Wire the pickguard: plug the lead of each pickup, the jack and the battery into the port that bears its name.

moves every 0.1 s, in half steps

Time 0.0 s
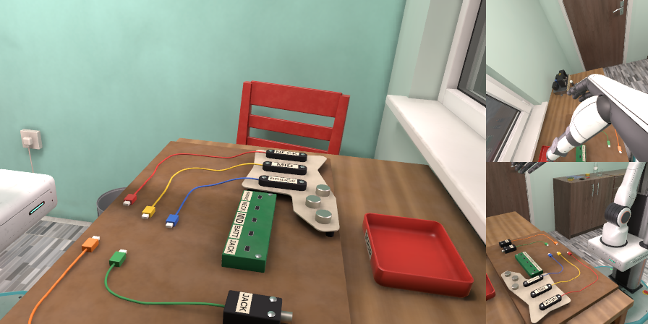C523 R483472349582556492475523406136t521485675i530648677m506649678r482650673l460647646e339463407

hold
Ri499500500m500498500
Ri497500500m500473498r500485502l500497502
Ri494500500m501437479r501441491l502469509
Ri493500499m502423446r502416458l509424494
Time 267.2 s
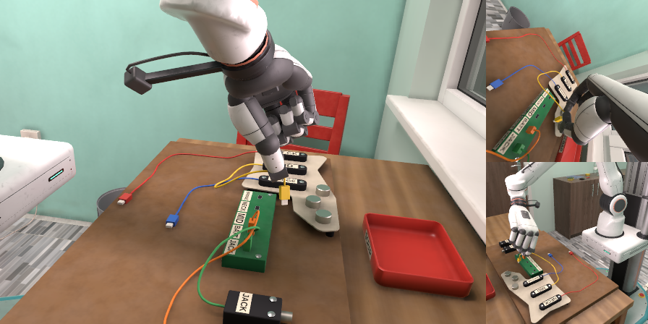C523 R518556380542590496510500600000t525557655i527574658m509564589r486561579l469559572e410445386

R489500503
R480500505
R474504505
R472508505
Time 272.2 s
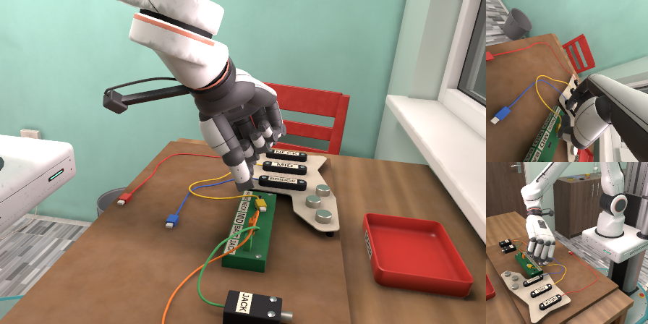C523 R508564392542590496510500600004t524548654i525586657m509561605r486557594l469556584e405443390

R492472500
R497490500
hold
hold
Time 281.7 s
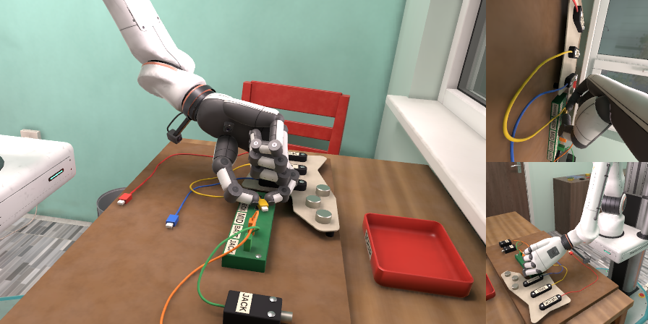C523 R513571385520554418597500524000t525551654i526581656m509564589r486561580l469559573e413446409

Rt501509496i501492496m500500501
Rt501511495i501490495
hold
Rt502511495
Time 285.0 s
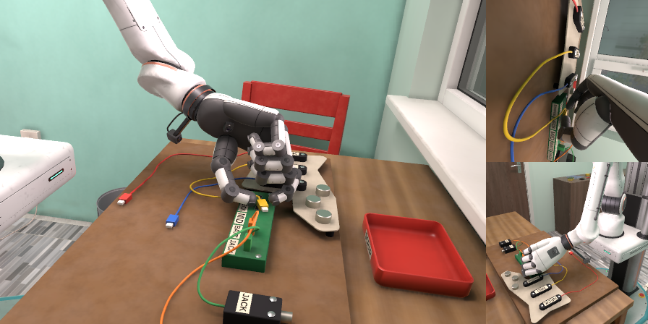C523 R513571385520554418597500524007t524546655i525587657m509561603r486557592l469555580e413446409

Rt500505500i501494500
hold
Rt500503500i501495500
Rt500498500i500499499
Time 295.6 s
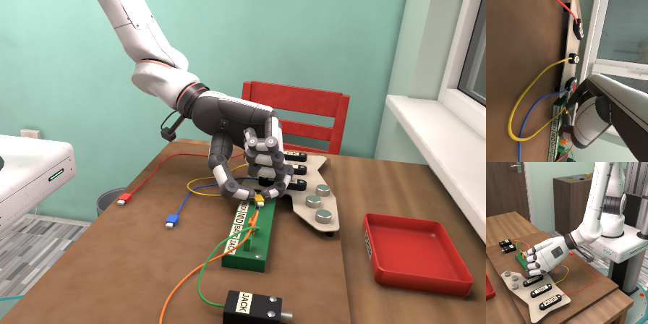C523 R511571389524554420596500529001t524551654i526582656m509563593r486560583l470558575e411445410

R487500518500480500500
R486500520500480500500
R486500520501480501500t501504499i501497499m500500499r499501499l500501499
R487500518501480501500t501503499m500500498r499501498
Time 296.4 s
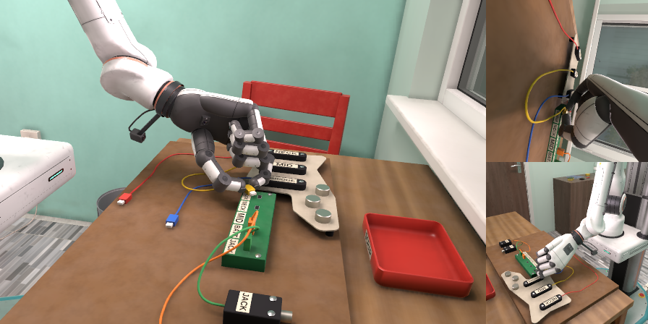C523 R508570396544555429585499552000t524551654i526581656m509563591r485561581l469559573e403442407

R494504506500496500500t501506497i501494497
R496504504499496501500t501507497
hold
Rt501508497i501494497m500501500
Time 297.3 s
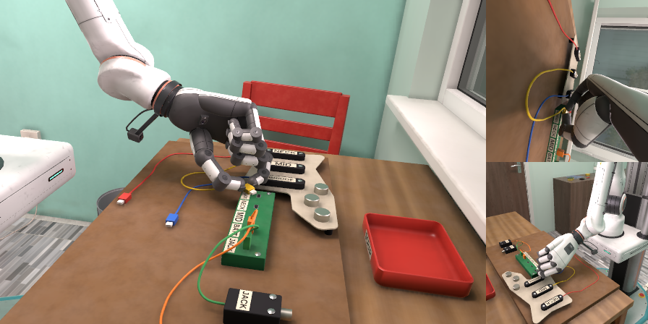C523 R508570397545555430585499553000t524552654i526581656m509564589r486561579l468560572e402442406

R497502500503500494500
R500502500503500494500
R501502499503500494500
R501502499
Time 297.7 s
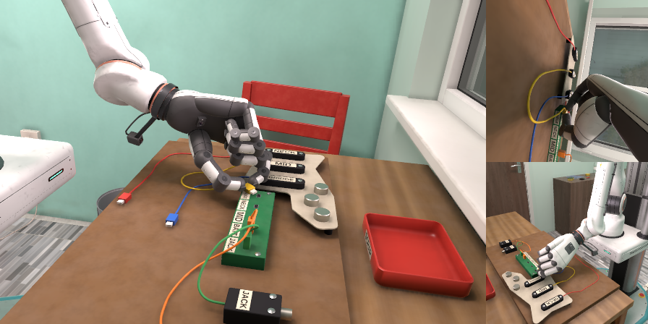C523 R508570397548555431584494553000t524552654i526581656m509564589r486561579l468560572e403442406

hold
hold
hold
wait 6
R499500499500500500500
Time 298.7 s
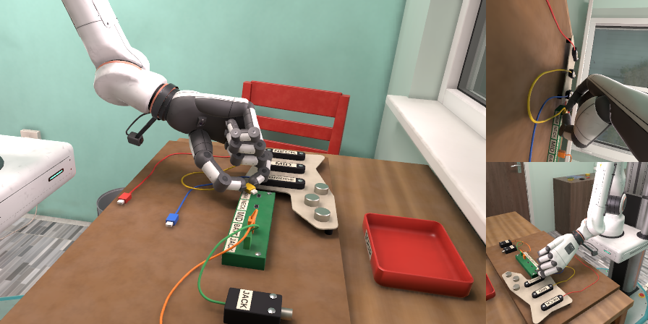C523 R508570397548555431584493554000t524552654i526581656m509564589r486561579l468560572e403442407

R499498499500502500500
R499500499500506500500
R497500500500510500500t502505498i501496499
R497500500501514501500t502504498i501497499
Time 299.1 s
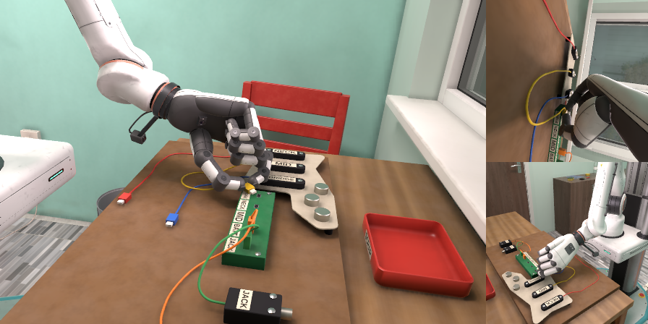C523 R508570397544555429587493549000t524552654i526581656m509564589r486561579l468560572e403442407

R497500500503514500500t502505498i501496499
R497500500500512500500t502506497i501495498
R496500499500508500500i501494498
R497500500t502507497i501493497
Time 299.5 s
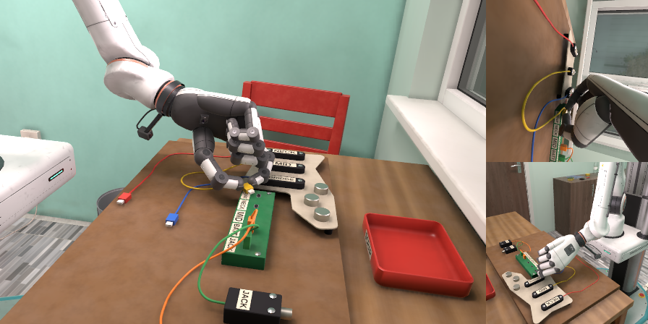C523 R507570397539556427590493542000t524552654i526581657m509564589r486561579l468560572e404443409

hold
hold
Rt502505498i501495498
R499498499t500502499i500498499
Rt500499500i500501500
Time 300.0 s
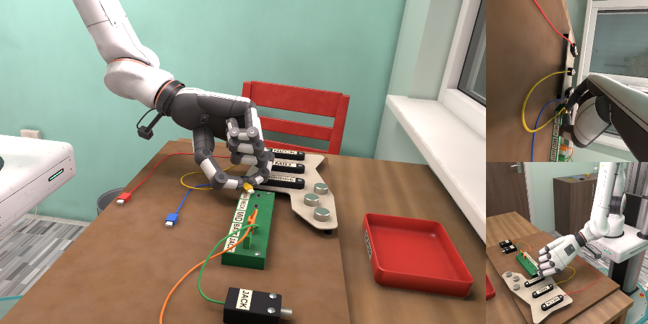C523 R507570398538556427590493542000t524552654i526581657m509564589r486561579l468560572e404443409

Rt500498500
Rt500498500i500502500
Rt500497500i500503500
Rt500496500i499504500
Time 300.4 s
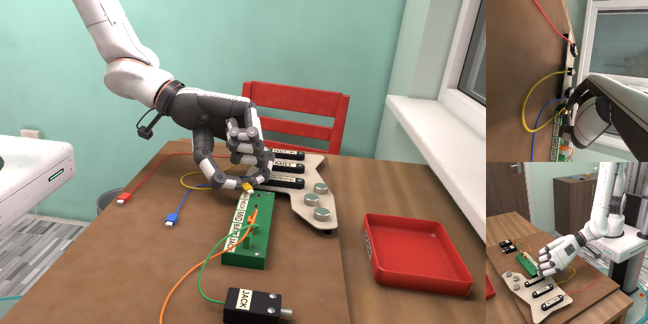C523 R507570398538556427590493542003t524550654i526583657m509564589r486561579l468560572e404443409

Rt500497500m500499503r500499502l500499502
Rm500498509r500498506l501498505
Rt501500500m500497511r500498505l501497508
Rm500499510r500498508l501499504
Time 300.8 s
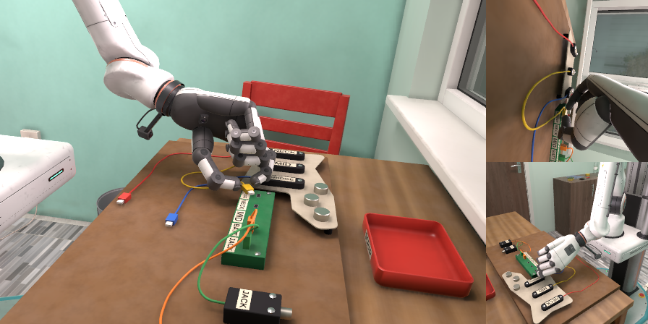C523 R507570398538556427590493542006t524547654i525586657m509562595r486559583l469558576e404443409

R500500500501500496500m500500503r500500506l500500502
R499500501503500492500m500500503r500500505l501500502
R499502504504500490500m500500503r500500503
R499502504506500492500r500500503l501500502
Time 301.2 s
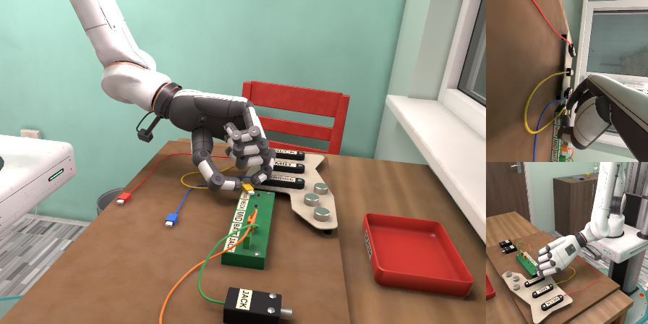C523 R507570398541555427590489542005t525547654i525587657m509561602r486558590l469557580e406443410

R500504503503500494500m499501503r500499502l500500502
R499504501r500499502l500500502
R499504501l500500502
R499504499l501499502
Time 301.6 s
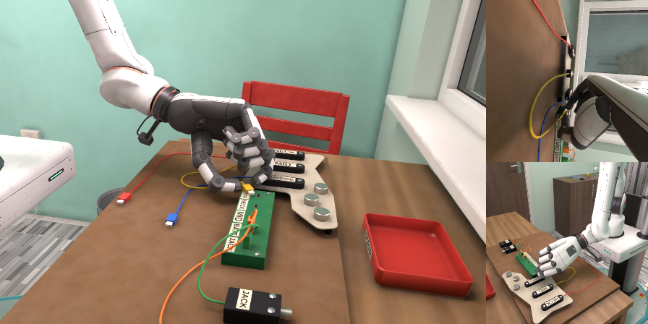C523 R507571399543555428590485542006t525547654i525587657m509562605r486557593l469557583e407444411

R499504499
R499498499
hold
hold
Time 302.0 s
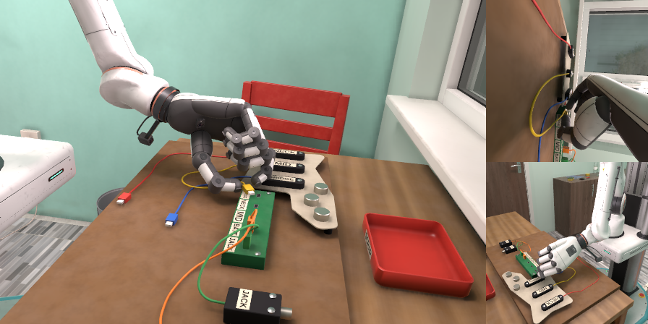C523 R507571399543555429590484542006t525547654i525587657m508562605r486557594l470556584e407444411

Ri500499499
hold
hold
hold
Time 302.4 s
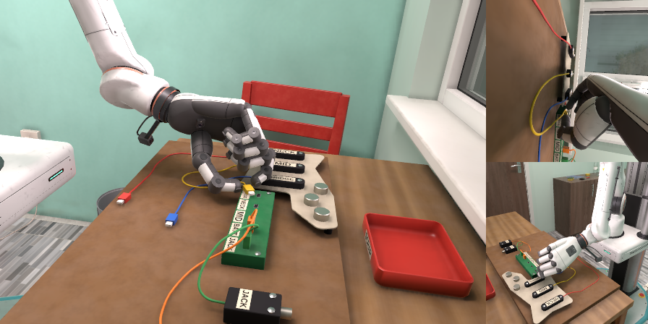C523 R507571399543555428590485542006t525547654i525587656m508562605r486557594l470556584e407444411

Ri500499500
hold
Ri501499500
Rt500502500i501498500
Rt500501500
Rt500503499i500496499m500500497r500501497l500500498
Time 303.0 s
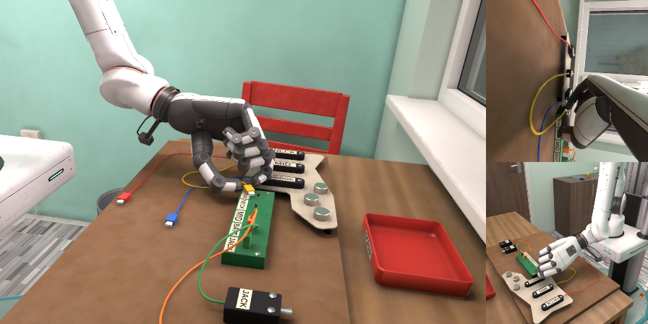C523 R507571399543555428590485542004t525548654i526586657m508562605r486557594l470556584e407444411

Rt500505498i501494497m500500495r500500496l501500496
Ri500494497r500500496l501501496
Rt500502499i500498499m501500495r500500496l501501496
Rm501500496r500500496l500501497
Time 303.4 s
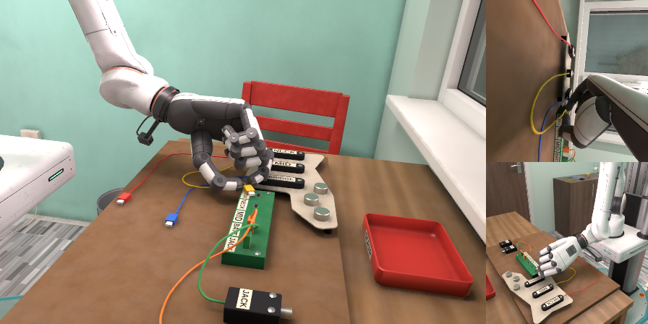C523 R507571399543555428590485542000t524551653i526582655m509562599r486557588l470557579e407444411

R497498497t501502500m500500496r500501496l500501497
Ri500499500m500501496l500501497
R497500497t500500501i500500501r499502498
Rm500500499l501500500
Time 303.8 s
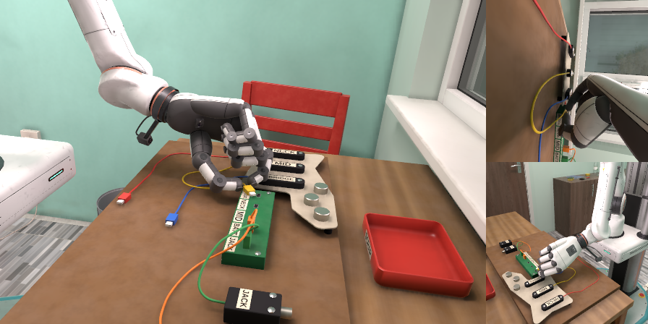C523 R507571399543555428590485542000t525552653i526582655m509563594r486558585l470558576e407444410

Rm500500502r500501501l500499502
Rt500498501i500501501m500499503r500500502
Ri500502501m500496507r500496506l501496505
Rm500497507l501497505
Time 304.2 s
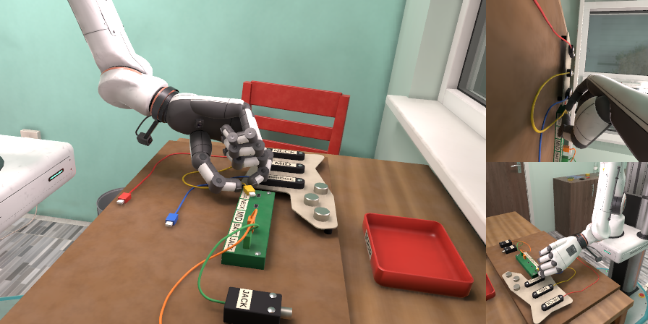C523 R507571399543555428590485542000t525550654i526583656m509560600r486556589l470555580e407444410

Rr500498505
Ri499501500m500501502l501500502
Rm500502502r500501502l501501502
Rr500501502
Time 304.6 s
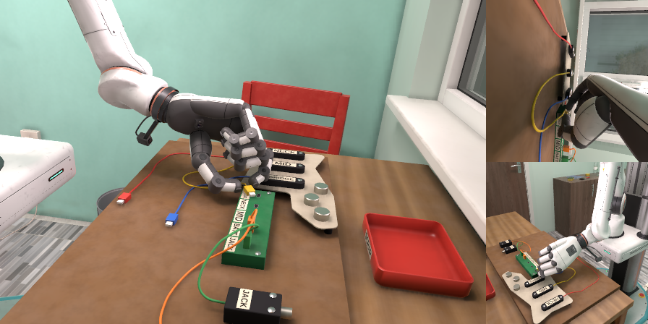C523 R507571399543555428590485542001t525550655i525585657m509560603r486556592l470554583e407444410

Rr500501502l500501501
Ri500499500m499501502r500501501l500501501
hold
hold
R499488499
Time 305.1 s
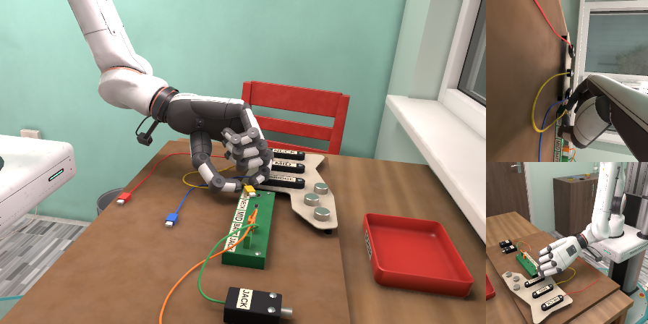C523 R507571399543555428590485542002t525550655i525585657m509561605r486557594l470555585e407444410

R497480500
R497486500
hold
hold
hold
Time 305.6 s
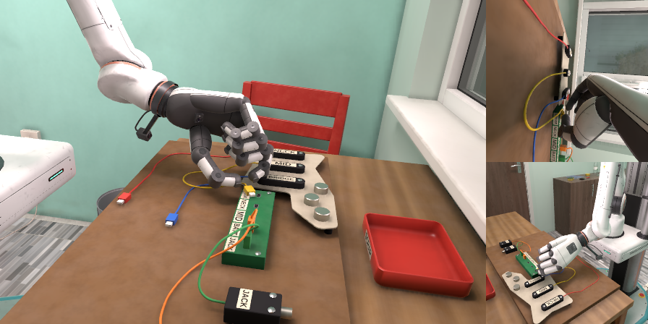C523 R506569399543555428590485542002t525550655i525585657m509561605r486557594l470555585e404443409

hold
R500484497504506504500t500495500i500504500
R503472497510514510500
R504472499514518514500
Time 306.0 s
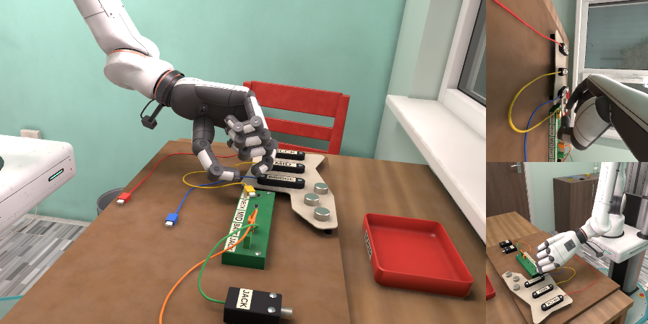C523 R507566399535561429593488535008t525545655i525588657m509561606r486557594l470555585e400442408

R504478501517518517500
R506480500520516517500
R506484500522516517500
R506488500525514514500
